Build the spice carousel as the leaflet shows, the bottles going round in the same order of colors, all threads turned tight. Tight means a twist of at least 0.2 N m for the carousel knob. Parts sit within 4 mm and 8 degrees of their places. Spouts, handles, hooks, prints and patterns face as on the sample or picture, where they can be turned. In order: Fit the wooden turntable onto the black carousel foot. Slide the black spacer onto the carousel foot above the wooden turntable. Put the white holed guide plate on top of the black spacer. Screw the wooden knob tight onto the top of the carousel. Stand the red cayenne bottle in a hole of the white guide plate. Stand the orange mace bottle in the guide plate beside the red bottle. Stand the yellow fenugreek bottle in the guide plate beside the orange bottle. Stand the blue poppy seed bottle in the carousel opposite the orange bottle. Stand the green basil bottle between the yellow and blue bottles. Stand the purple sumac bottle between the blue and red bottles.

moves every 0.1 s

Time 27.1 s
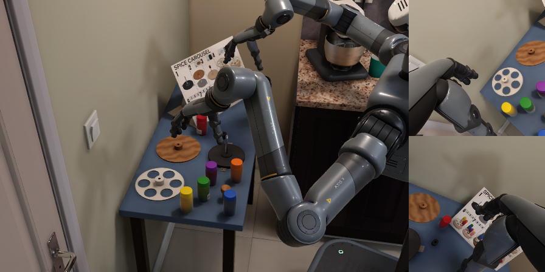C536 R526686612499600500414499551096t517487622i529606624m506607625r482607621e616667651 L491689515500600501586500449096t517513622i529394623m506393625r482393621e547699442

hold
Lm500502500
Lm500519499r501511502
Lm500544486r504542495
Li500501500m500555464r505563468
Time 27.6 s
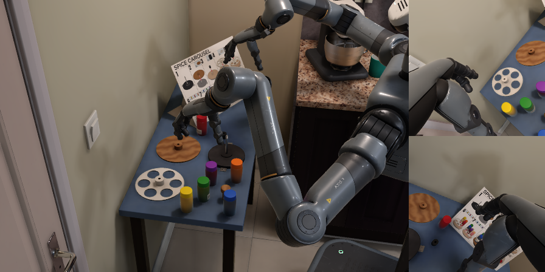C536 R526686612499600500414499551096t517487622i529606624m506607625r482607621e616667651 L491689515500600501586500449085t517513622i529394624m506428617r485424620e547699442

Lm500540458r503550450
Lm500517470r501522457
hold
Lm500501494r500501493
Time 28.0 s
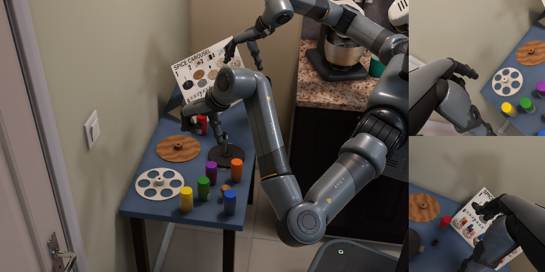C536 R526686612499600500414499551096t517487622i529606624m506607625r482607621e616667651 L491689515500600501586500449071t517513622i529395624m506456579r487460571e547699442

Li500501501m500500495r500499495
R503495503500502500500 L498504506t500494502i499511502
R507487507500506500500 L496511516501500500500t500489502i498516502
R511479512500509500500 L493519526502500499500t500488501i499513500
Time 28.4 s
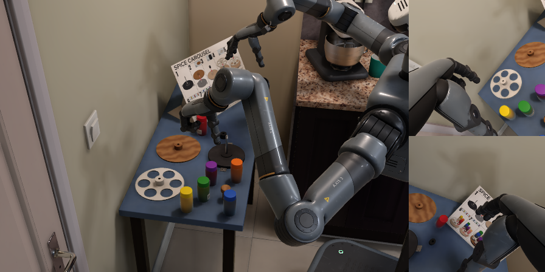C536 R528682614499600500417499556096t517487622i529606624m506607625r482607621e617666651 L490693519501600501586500449056t517505624i528408626m506456575r487459567e546699443

R514474516500512500500 L490525534502500499500t500488500i499509499
R515472518500514500500e509479501 L488529539502500499500t500490500i499510500
R516473518500514500500e513473501 L488530541502500499500t500488500i499512500
R517475518500514500500e516471500 L488530541503500499500t500488500i499510500
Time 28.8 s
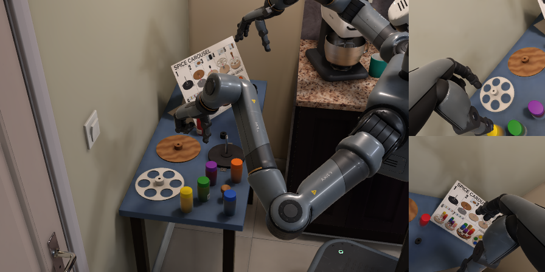C536 R535671621499600500430499571096t517487622i529606623m506607625r482607621e621657651 L485705536503600504586499449035t517491624i526422625m506456575r487459567e541700450

R517477518500514499500e517471499 L489530541t500490500i500505500
R516480519500515499500e518472498 L489530541503500500500t500498500i500505500
R516482519500515500500e517474497 L488530542503500499500t501487498i499517496m500500498r500500498
R516484518500514500500e516479497 L488531542503500499500t500500499i500500499m500501500r500501500
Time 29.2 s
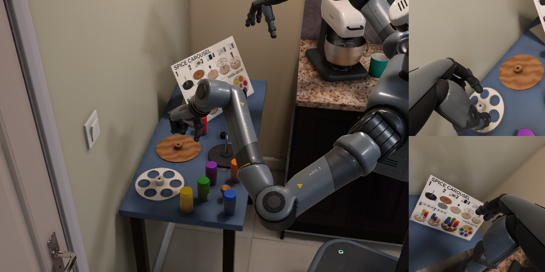C536 R541663628499600500445500584096t517487622i529606623m506607625r482607621e629645650 L481717552505600507586499449023t517483624i526431624m506456574r487459566e536705461

R517485518500514500500e515482497 L488530542503500499500t500496500i500501500
R517488518500514500500e514485497 L488531542503500499500t499503501i501491502m500500501r500500501
R516491518500514499500e513487497 L488530541503499500500
R515493518500514499500e512488497 L488530541503499500500
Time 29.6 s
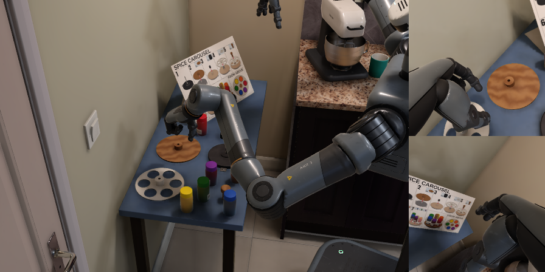C536 R549658636499600500464500593096t517487622i529606623m506607625r482607621e635638649 L477730570507599510586499449023t517481624i526427625m506456575r487460566e533710475

R515494518500514500500e512489497 L488530542503500499500
R514496515500512500500e511491497 L489530541
R511498512501509500500e508494498 L489530540502500500500
R506500506501505500500e504497499 L490525534503500500500
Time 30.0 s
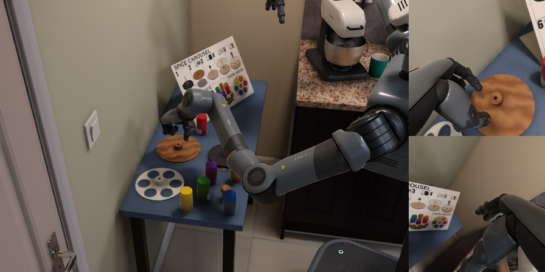C536 R555656643499600500481500598096t517487622i529606623m506607625r482607621e640635648 L472743587509599512586499449025t517482624i526425625m506456575r487460567e532712491

R503500502500502499500 L493520526
L495512515
R500500499500500500500 L498504506501499500500
hold
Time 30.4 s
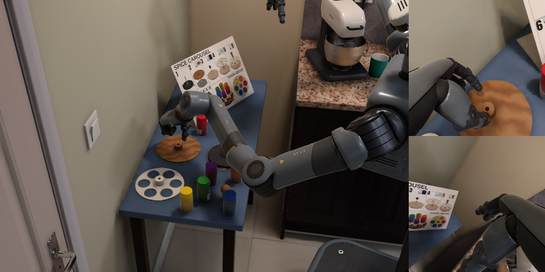C536 R555657643499600500483500599096t517487622i529606623m506607625r482607621e640634648 L470749595509599515586500449025t517482624i526425625m506456575r487460567e533712499

hold
R500499500 L500501499
L500506499
L500512498
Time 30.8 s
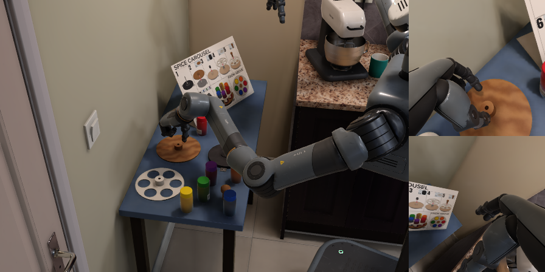C536 R555656643499600500483500599096t517487622i529606623m506607625r482607621e640634648 L470751595509598515586500449025t517482624i526425625m506456575r487460567e533713498

R500500500 L500518498
L500520498
L500517499
L500512500
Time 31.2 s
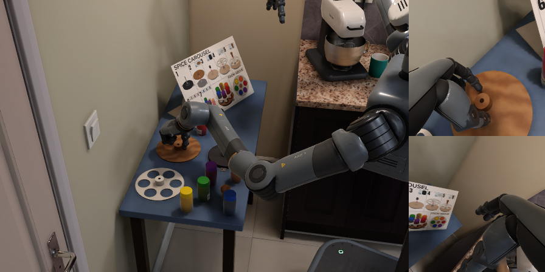C536 R555656643499600500483500599096t517487622i529606623m506607625r482607621e640634648 L470758594509598515586500449025t517482624i526425625m506456575r487460567e535716498

L501505501
L501501500
hold
hold
Lt500493500i499505500
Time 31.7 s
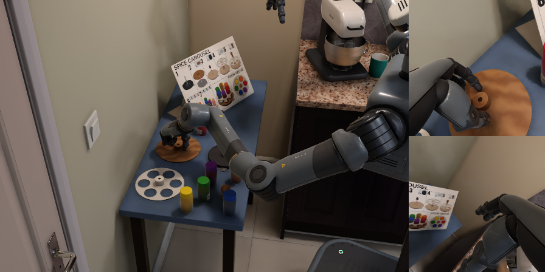C536 R555656643499600500483500599096t517487622i529606623m506607625r482607621e640634648 L470759594509598515586500449024t517482624i526426625m506456575r487460567e535716498

hold
Lt500494500i499505500
L500500500t500495500i499505500
Lt500495500i499505500
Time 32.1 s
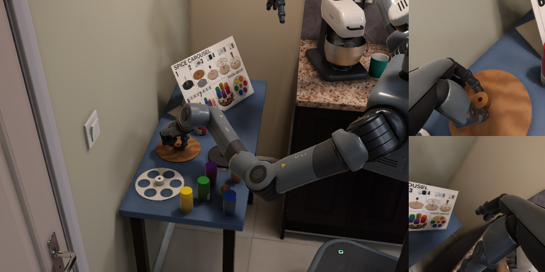C536 R555656643499600500483500599096t517487622i529606623m506607625r482607621e640634648 L470759594509598515586500449014t517474624i525432625m506456575r487460567e535716498

Lt500498500i499506500
Lt501495498i500506498
Lt502485496i499515495m500500497r500500498
Lt503475492i498522491r500500497
Lt503474491i498523490m500500497r500500497
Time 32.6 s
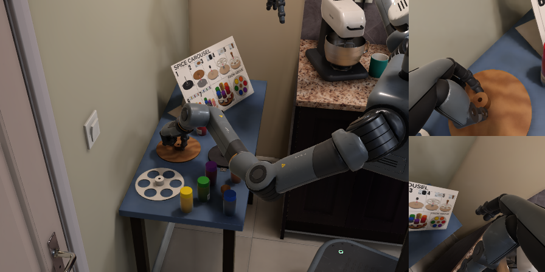C536 R555656643499600500483500599096t517487622i529606623m506607625r482607621e640634648 L470759594509598515586500449011t516473624i525435625m506456573r487460565e535716498

L500494500t504474491i498524490m500500497r500500497
L501486500m500500497r500500497
L503474499i498524490m500500497r500500497
L507463498t508475491m500500497r500500497
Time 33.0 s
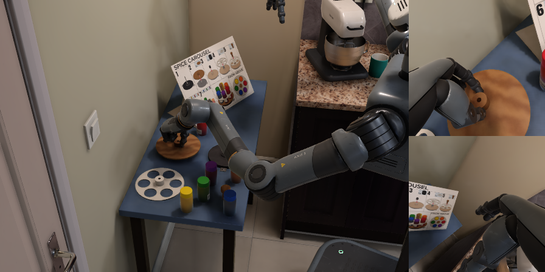C536 R555656643499600500483500599096t517487622i529606623m506607625r482607621e640634648 L471754594509598515586500449009t513472623i525435624m506456569r487459561e534715498

L513457497
L522458494m500500497r500499497
L531465491
L538473489
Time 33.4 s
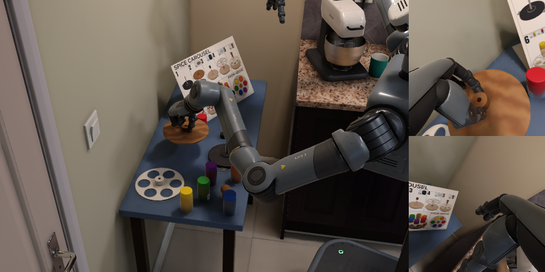C536 R555656643499600500483500599096t517487622i529606623m506607625r482607621e640634648 L480736592509598515586500449010t514472623i525435624m506456565r487459558e533713493

L543482488m500499498r500499499
L546490487e506508480
L546495487e507508481
L545497488e509509485
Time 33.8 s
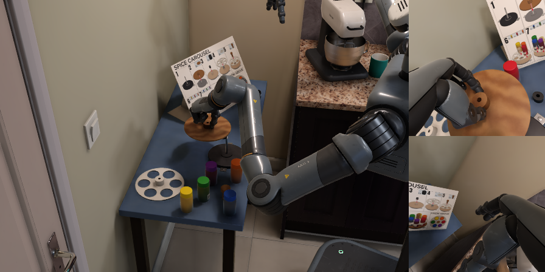C536 R555656643499600500483500599096t517487622i529606623m506607625r482607621e640634648 L499731586509598515586500449010t514472623i525435624m506455563r486458557e536717484

L539500490e508509488
L529503492t509475491i498525490r500499500
L517504496
L507502499
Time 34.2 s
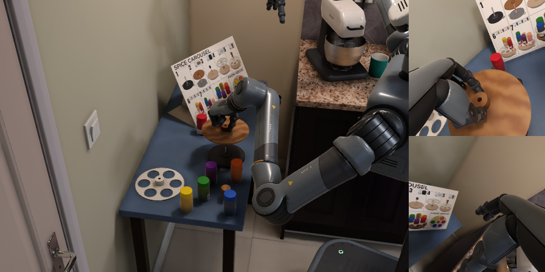C536 R555656643499600500483500599096t517487622i529606623m506607625r482607621e640634648 L511731583509598515586500449010t516472623i525435625m506455563r486457557e538720480

hold
hold
L501504500
L501508500
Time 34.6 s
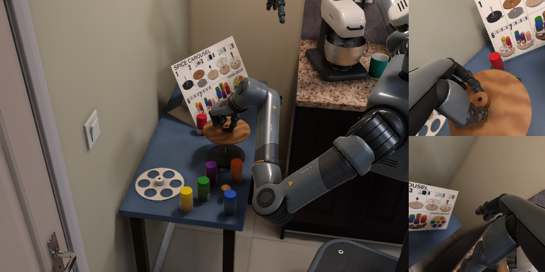C536 R555656643499600500483500599096t517487622i529606623m506607625r482607621e640634648 L512731583509598515586499449011t517472623i525435625m506455563r486457557e539720480

L501511500
L501511500
L500509499
L500506500
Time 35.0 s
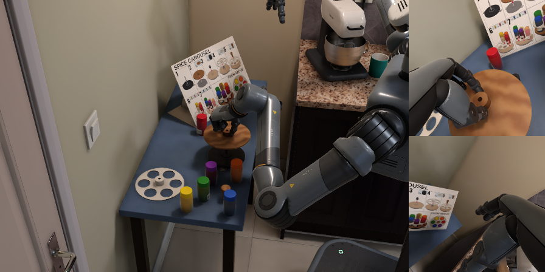C536 R555656643499600500483500599096t517487622i529606623m506607625r482607621e640634648 L512736583510598515586499449011t517472623i525435625m506455563r486457557e540722479

hold
hold
hold
L500507499
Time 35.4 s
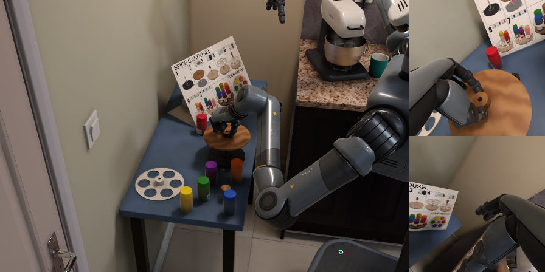C536 R555656643499600500483500599096t517487622i529606623m506607625r482607621e640634648 L512737583510598515586499449011t517472623i525435625m506455563r486457557e540722479

L500515499
L500523500
L500526500
L501527500
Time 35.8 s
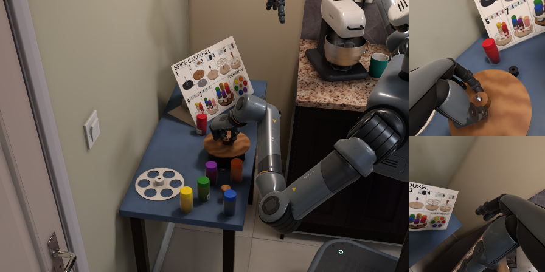C536 R555656643499600500483500599096t517487622i529606623m506607625r482607621e640634648 L512746582510598515586499449011t517472623i525435625m506455563r486457557e543725477

L501524500
L500518500
L500512500
L500505500
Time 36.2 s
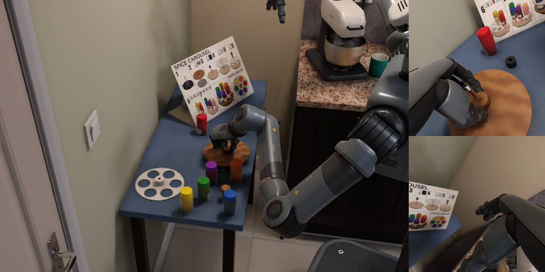C536 R555656643499600500483500599096t517487622i529606623m506607625r482607621e640634648 L513755583510598515586499449011t517472623i525435625m506455563r486457557e546727476

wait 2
Lt504481494i498520493
Lt501493498i499507498
L500499499t500501500i500499500
L500497500
L500489500t501501500i500498500
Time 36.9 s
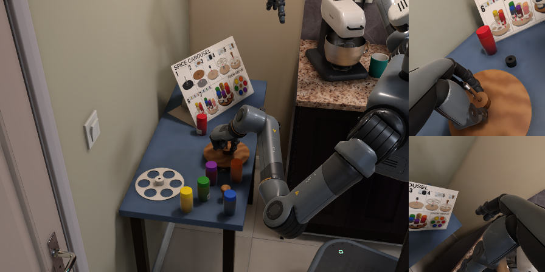C536 R555656643499600500483500599096t517487622i529606623m506607625r482607621e640634648 L513755582510598515586499449013t516474623i525433625m506455563r486457557e546727476

L500478501t500502500i500498500
L500464503t500506500i500495500m500500502r500501501e487488507
L500455507m500501505r500501505
L498456517i500498500m500500506r500501505
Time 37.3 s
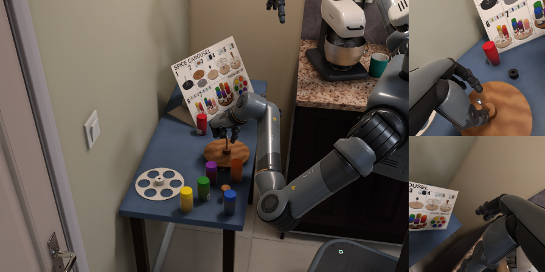C536 R555656643499600500483500599096t517487622i529606623m506607625r482607621e640634648 L512741584509598515586500449020t516479623i526428625m506455566r487458558e541723479

L498468528t500501500m500500506r500501505
L497495535m500500506r500501505
L497520539r500501504
L497534538m500501503r500501503
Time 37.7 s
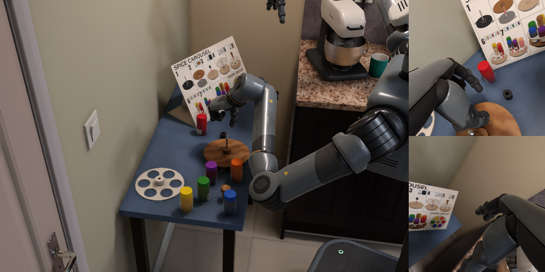C536 R555656643499600500483500599096t517487622i529606623m506607625r482607621e640634648 L511737598510598514586499449021t516480623i526428625m506456573r487459565e538720494

L498536535501501500500
L498531528
L499522520
L500513510
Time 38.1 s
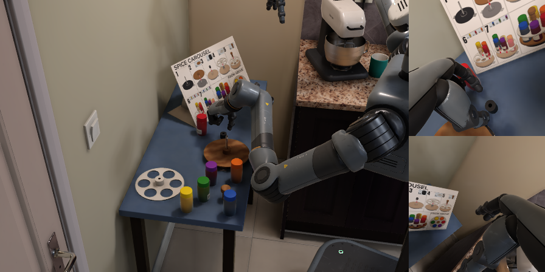C536 R555656643499600500483500599096t517487622i529606623m506607625r482607621e640634648 L511750611510598514585499448021t516480623i526428625m506456575r487460566e540722503

hold
hold
hold
L499506500
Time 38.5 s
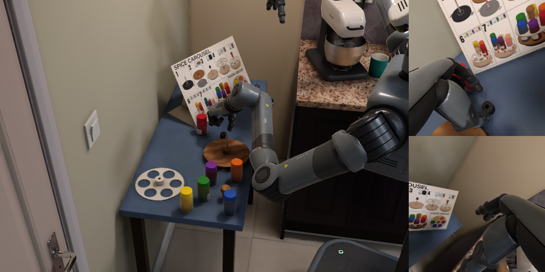C536 R555656643499600500483500599096t517487622i529606623m506607625r482607621e640634648 L511751611510598515585499448021t516480623i526428625m506456575r487460566e541722503

L499513500
L500518500
L501519500e503503497
L500516500
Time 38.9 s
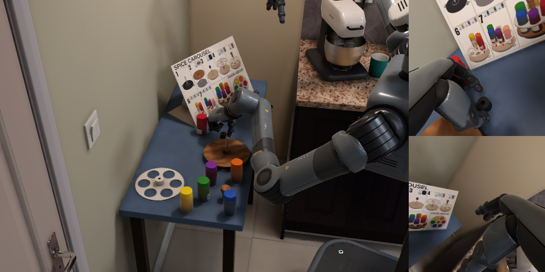C536 R555656643499600500483500599096t517487622i529606623m506607625r482607621e640634648 L511758611510598515585499448021t516480623i526428625m506456575r487460566e542724503

L500511499
L500506500
L500502500
hold
Lt501500500
Lt501498500i500503500
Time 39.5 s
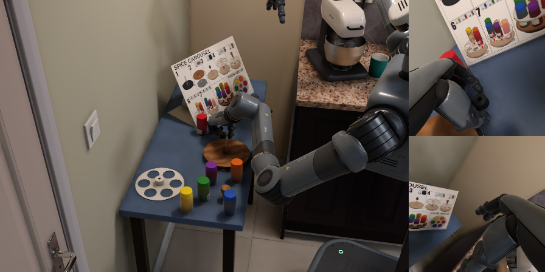C536 R555656643499600500483500599096t517487622i529606623m506607625r482607621e640634648 L511761611510598515585499448021t516480623i526428625m506456575r487460566e542724502

Lt500495500i499505500
Li499505500
Lt500496500i499506500
Lt500496500i499506500
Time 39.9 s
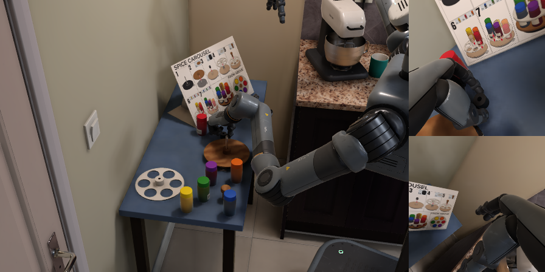C536 R555656643499600500483500599096t517487622i529606623m506607625r482607621e640634648 L511761611510598515585499448014t517476623i525434625m506456575r487460566e542724502

Lt500496500i499506500
L500500500t500496500i499506500
Lt501497500i500504499
Lt501492498i499509497m500500498r500500498
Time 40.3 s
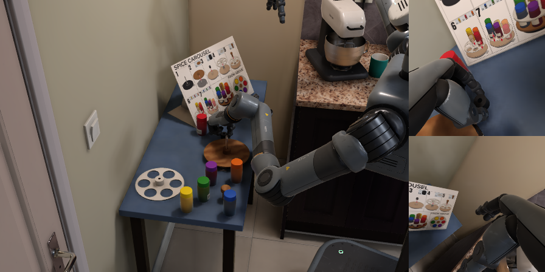C536 R555656643499600500483500599096t517487622i529606623m506607625r482607621e640634648 L511761611510598515585499448010t516474624i525438626m506456575r487460566e542724502

Lt502485496i499514494m500500497r500500497
L500499500t502484495i499515494m500500497
L500490499t502483495i499516494m500500497r500500497
L500478496m500500497r500500497
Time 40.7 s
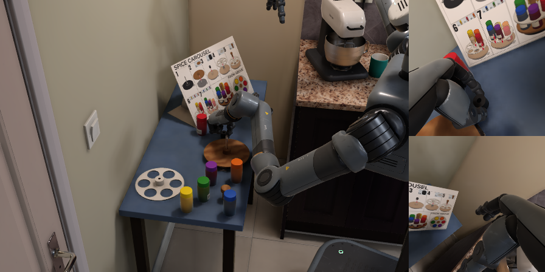C536 R555656643499600500483500599096t517487622i529606623m506607625r482607621e640634648 L511758611510598515585499448008t515472623i525440625m506456571r487460562e542724502

L501466488m500500497r500500497
L502460479t504484496m500500497r500500497
L502460469e491493477
L503464462m500500497r500499497e493493471
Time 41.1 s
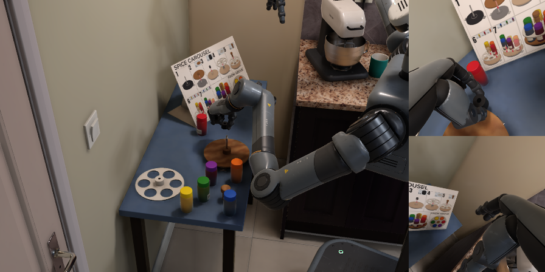C536 R555656643499600500483500599096t517487622i529606623m506607625r482607621e640634648 L511743603510598515586500448008t515472623i525440625m506456567r487460559e539721496

L503469458e497495468
L503473459e499496468
L503482466t504484496m500499498r500499499
L502490476
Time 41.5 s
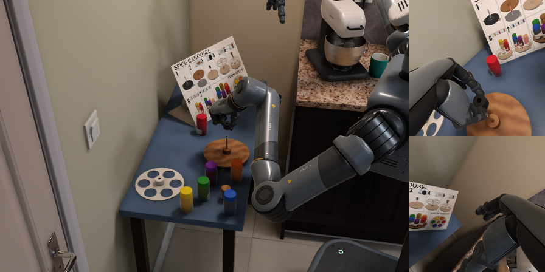C536 R555656643499600500483500599096t517487622i529606623m506607625r482607621e640634648 L512732586510598516586500448008t515472623i525439625m506456565r487458557e538720483

L501497487
L500499496
hold
L500500500500499500500
